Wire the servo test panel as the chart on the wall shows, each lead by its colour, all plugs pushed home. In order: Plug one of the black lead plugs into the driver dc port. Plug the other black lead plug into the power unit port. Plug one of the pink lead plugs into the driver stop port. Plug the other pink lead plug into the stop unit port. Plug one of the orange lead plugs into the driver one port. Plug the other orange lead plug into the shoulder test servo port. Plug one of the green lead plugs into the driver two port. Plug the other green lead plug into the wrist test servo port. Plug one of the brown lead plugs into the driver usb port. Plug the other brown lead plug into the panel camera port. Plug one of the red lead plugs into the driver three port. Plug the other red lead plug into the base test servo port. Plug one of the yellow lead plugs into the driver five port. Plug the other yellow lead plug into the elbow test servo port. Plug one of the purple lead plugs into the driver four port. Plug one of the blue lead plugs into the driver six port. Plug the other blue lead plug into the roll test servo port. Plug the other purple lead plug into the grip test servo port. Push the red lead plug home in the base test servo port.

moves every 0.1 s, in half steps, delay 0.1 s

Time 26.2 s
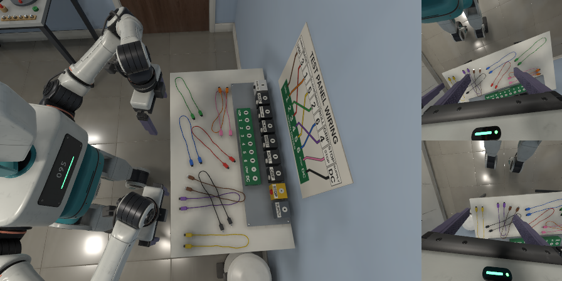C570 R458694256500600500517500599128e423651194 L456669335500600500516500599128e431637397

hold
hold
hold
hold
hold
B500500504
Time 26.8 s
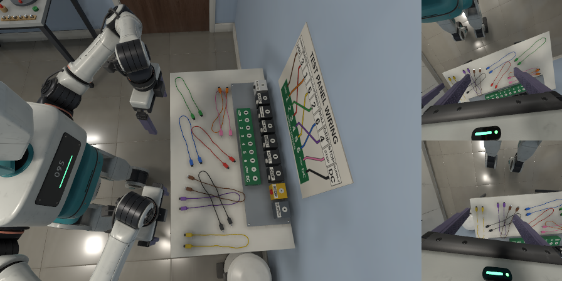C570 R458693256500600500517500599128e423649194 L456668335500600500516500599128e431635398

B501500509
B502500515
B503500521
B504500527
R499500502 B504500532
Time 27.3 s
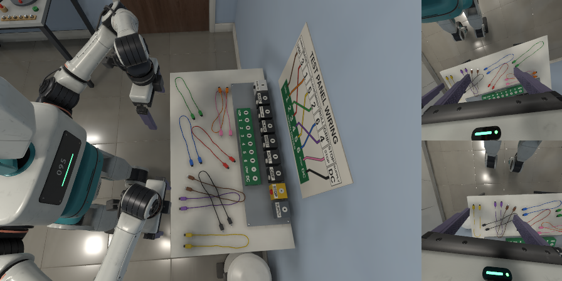C570 R461693262500600500512500599128e428649197 L455668340500600500511500599128e428635401

L499500502 B505500537
B505500542
B506500548
B506501552
B507501556
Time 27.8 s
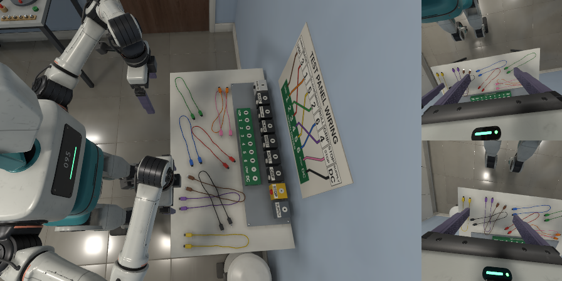C570 R467693279500600500496500600128e444649209 L448668356500600500495500600128e413635410

B508500561
B508500565
R502500501 L500500500 B509501568
R499500502 B509501571
B509501575
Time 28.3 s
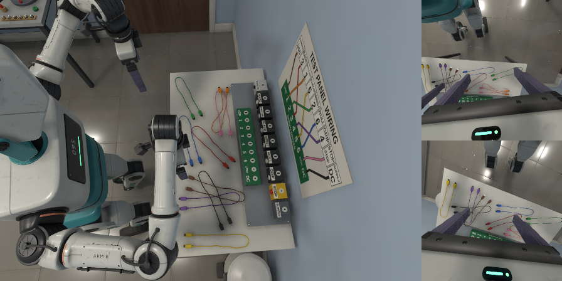C570 R472693307500600500472500596128e466649233 L435668377500600500471500596128e388635421

B510500577
B510500579
L500500500 B510501581
B510501583
B511501584
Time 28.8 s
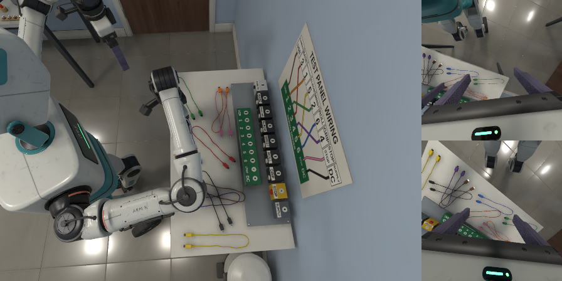C570 R468693341500600500444500583128e484649268 L412668397500600500444500583128e354635425

B511501584
L500500500 B511501584
B510501584
B510501584
B511501583
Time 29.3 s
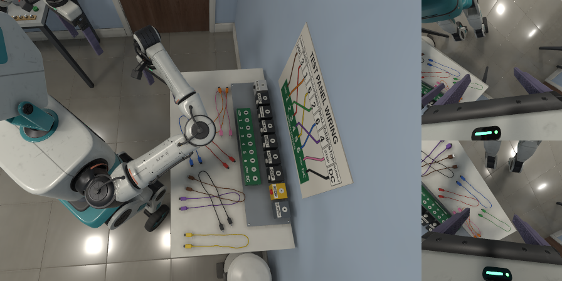C570 R452693375500600500421500561128e491649311 L381668410500600500420500560128e318635419

B511500582
R499500502 B510500580
B509501578
B509501576
B509501573
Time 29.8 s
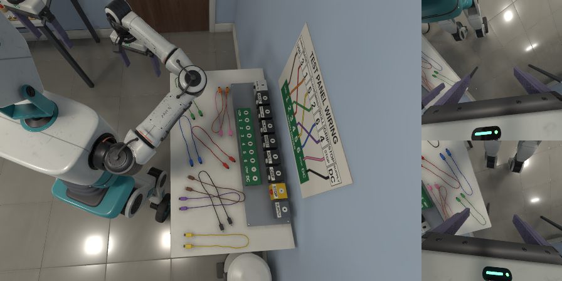C570 R428693401500600500406500534128e485649353 L350668413500600500406500533128e287635401

B509500569
R503500499 B509500566
B508500562
B507501558
B507501554
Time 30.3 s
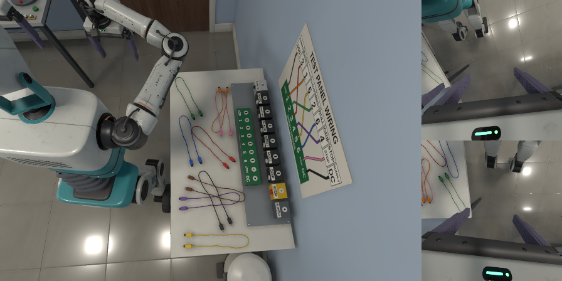C570 R403693416500600500400500509128e470649384 L325668408500600500400500508128e266635380

B506500549
L502500501 B505500544
B505500539
B505500534
B504500529
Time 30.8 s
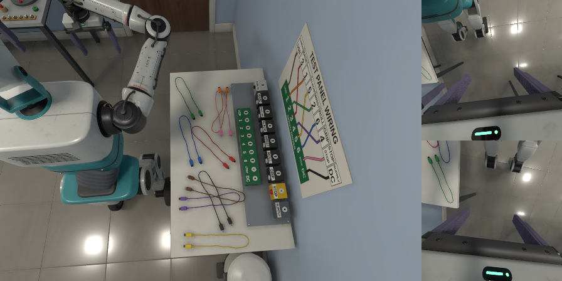C570 R385693423500600500400500491128e455649403 L309668401500600500400500491128e255635363

R502500501 B503500523
B502500517
R503500499 L502500501 B501500512
hold
B500500500
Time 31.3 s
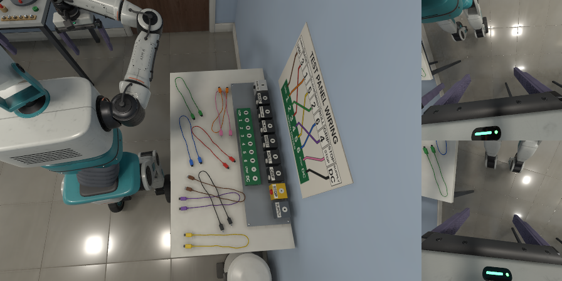C570 R377693424500600500401500484128e447649411 L303668397500600500401500484128e251635354

B501500495
B502500490
B502500484
B502500479
L502498501 B503500475
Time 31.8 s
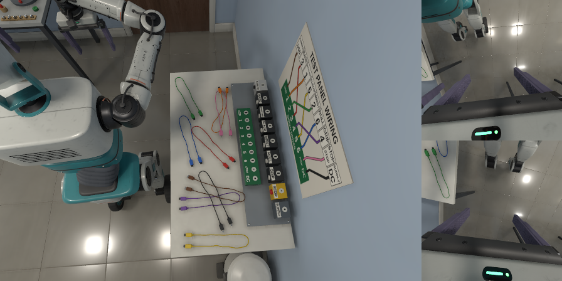C570 R381693425500600500401500488128e450650410 L306668401500600500401500488128e252635358

B504500470
R501500503 B504500465
R502500501 B504500460
B505500456
B506500452
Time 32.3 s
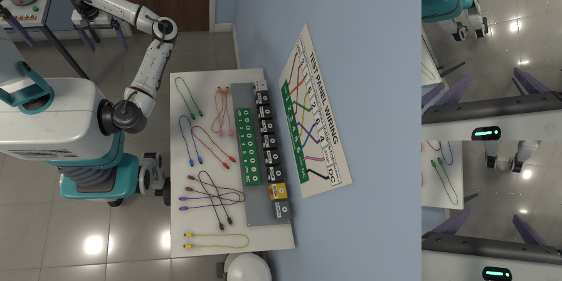C570 R395693425500600500400500501128e461650402 L317668411500600500400500501128e259635375

L501502503 B506500448
B506499443
B507499439
B507500436
R502500501 B508500433
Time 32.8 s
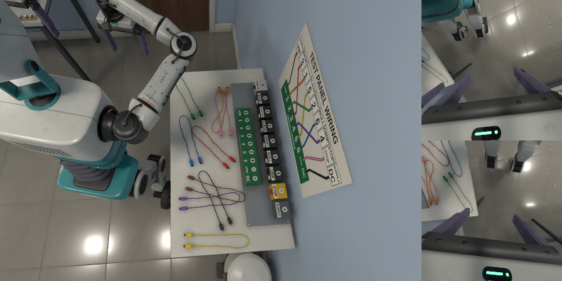C570 R419693422500600500403500523128e477650386 L340668425500600500402500522128e274635401

B508499430
B508499427
B508499425
B509500422
B509500420
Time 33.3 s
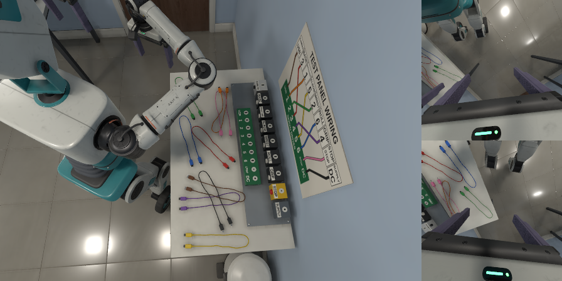C570 R446693410500600500413500548128e492650360 L371668435500600500412500548128e301635430

B510499419
B510499417
B510499416
B509499415
B509499415
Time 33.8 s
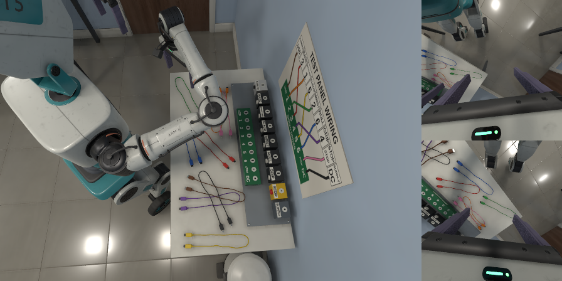C570 R473693388500600500432500573128e501650326 L409668435500600500432500573128e340635452

B510500415
B510500415
L500500500 B510499415
B509499416
B509499417
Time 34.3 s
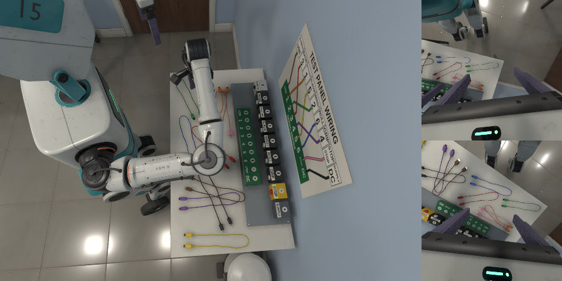C570 R492693358500600500459500591128e498650290 L446668423500600500459500591128e387635461

B509499418
B509499420
B509500422
B509500424
B509500427
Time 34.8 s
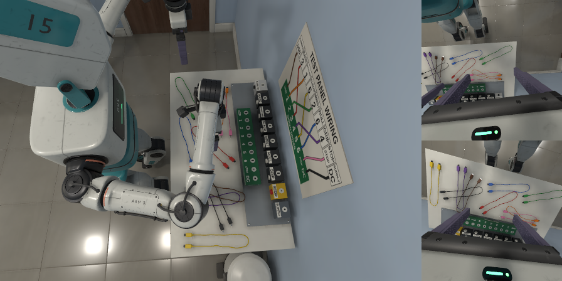C570 R499693325500600500489500599128e484650259 L476668401500600500489500599128e431635456

B508499430
B507499433
B507499436
B507500439
B507500443
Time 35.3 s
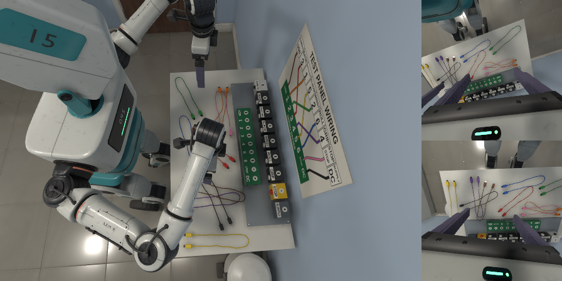C570 R498693297500600500515500599128e466650236 L495668376500600500515500599128e466635440

B506500447
B506500451
R499500502 B505500456
B504500460
L499500502 B504500465
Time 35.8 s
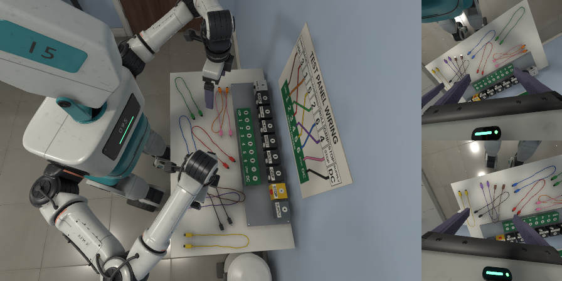C570 R492693278500600500534500594128e449650223 L504668356500600500533500594128e489635423

B504500469
B503499474
B502500479
B502500484
R501500503 L501500504 B501500489
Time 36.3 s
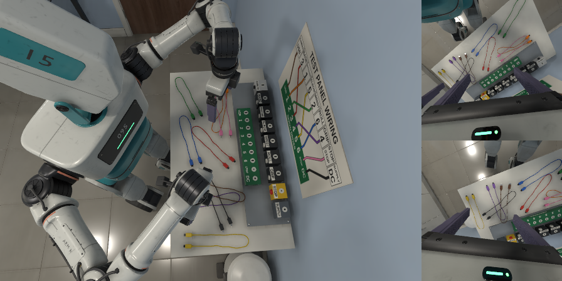C570 R488693267500600500543500590128e438650218 L507668344500600500543500590128e500635411

L501500503 B501500495
hold
hold
hold
hold
L494514492500500500460e497496503
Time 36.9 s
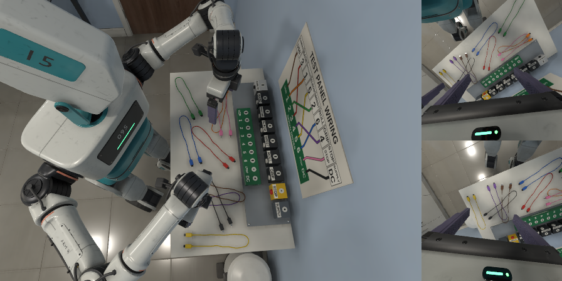C570 R487693266500600500544500590128e436650217 L508668343500600500544500590128e502635409

L488532484500500500460e494490505
L479554473500500500460e493486502
L472574462e502498492
L468586456500498500460e513510479
L466590454500498500460
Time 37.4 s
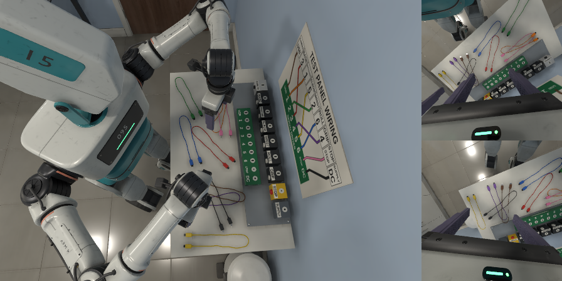C570 R487693266500600500544500590128e436650217 L504679337500600500544500590089e502633409

L466590454498498499460
L466590456
L466590454
L466590454
L466588454
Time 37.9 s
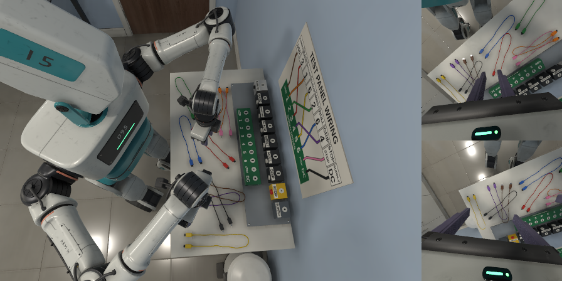C570 R487693266500600500544500590128e436650217 L494705324501600501542499591034e508639398

L466588454
L466590454497498501500
L466590454
L468588456
L469586459
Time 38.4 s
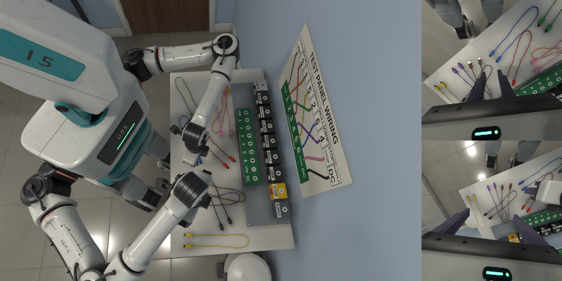C570 R487693266500600500544500590128e436650217 L485729312500600500542500591034e513650380

L472580462500498500500e498538439
L477572468
L484554476
L490534486
L495516494498500499500
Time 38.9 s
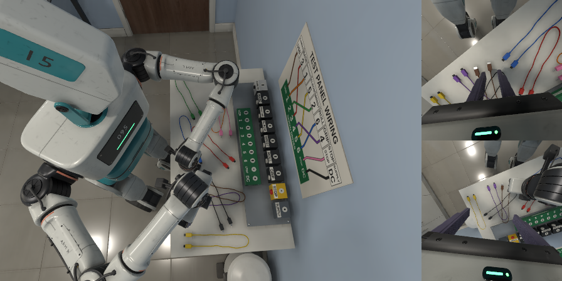C570 R487693266500600500544500590128e436650217 L478750302499600501541499591034e512660365

hold
hold
hold
hold
L496512501
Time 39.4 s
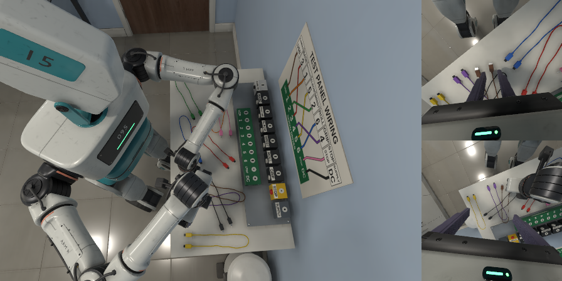C570 R487693266500600500544500590128e436650217 L477752301500600500541500591034e512662364

L488526505
L481540507
L479548508
L483548507
L492540504
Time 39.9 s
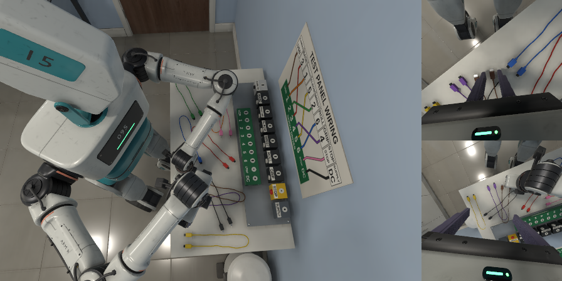C570 R487693266500600500544500590128e436650217 L473761303500600500541500591034e512667362

L497528501
L500518500
L500508500
hold
hold
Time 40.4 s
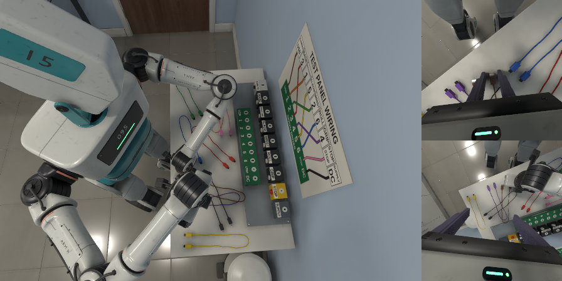C570 R487693266500600500544500590128e436650217 L473767303500600500541500591034e511671361

hold
L500500500500498500466
hold
hold
hold
hold
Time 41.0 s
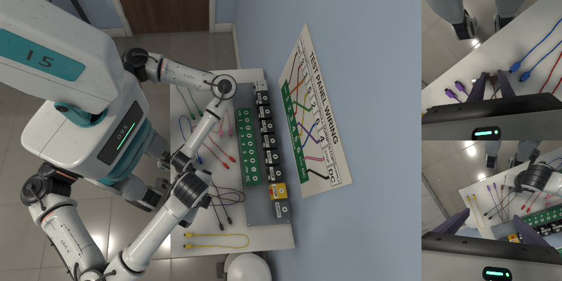C570 R487693266500600500544500590128e436650217 L472767303500600500540500592029e511671361

hold
hold
hold
hold
hold
R508512496500504500460e498494499 L502488501
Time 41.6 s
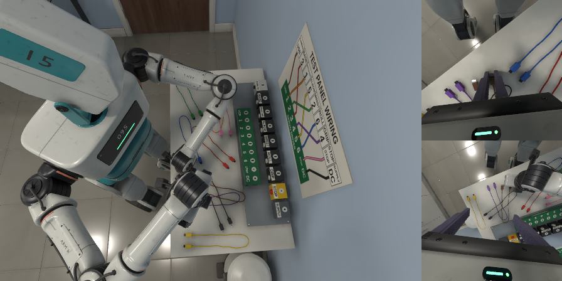C570 R487693266500600500544500590128e436650217 L472767303500600500540500592015e511671361

R518528491500510500460e494488498 L506472500500502500500
R531550482500518500460e494486498 L516450501500504500500
R543566478500524500460e502504501 L528432505500508500500
R548576473501528498460 L541424515500518500500
R551584472501528498460 L550430528502528501500
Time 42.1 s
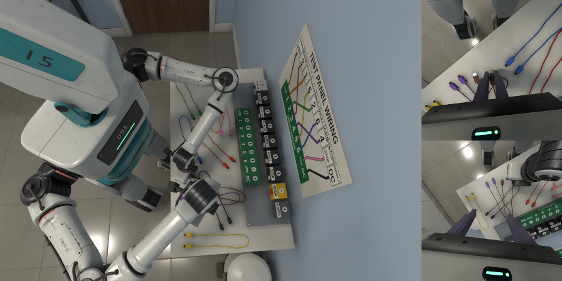C570 R493703263499600500555500583082e436648217 L476757304500600500543500590015e512664365

R553584472500530500471 L557448545502540501500
R553582472500530500500 L558474556500548500500
R553584472499530497500 L551506564500550500500
R553584472499530497500 L542536566503546499500
R550582474499530497500 L527560561503536499500
